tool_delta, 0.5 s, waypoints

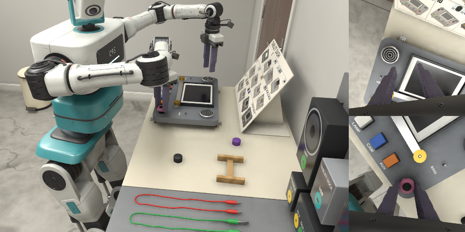R -40 643 1128, 0 100 0, 69 1 -72, 34. L 174 574 1388, 0 100 0, 39 0 -92, 48. Base. Camera 720, 1 52 85, 100 -2 0

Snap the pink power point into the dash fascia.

R500501529500500500466 L500500500 B500500500
